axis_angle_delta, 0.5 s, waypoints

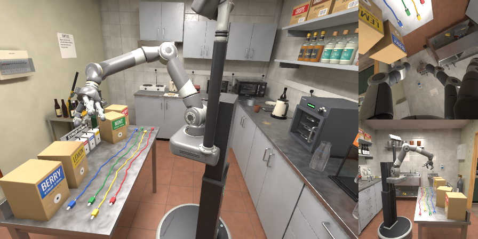R 491 412 413, -23 64 -74, -94 6 34, 39, tips 0 -33 176, 30 124 158, 0 30 178, -30 124 157. Base. Camera -214 890 736, 37 -85 -37, -91 -41 4

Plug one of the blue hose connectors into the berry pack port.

position: 0.0 -0.1 -12.0; gripper: 3.9; thumb: 0.0 0.1 0.0; index: 0.0 0.2 -0.1; middle: 0.0 0.1 0.0; ring: 0.0 0.1 0.0
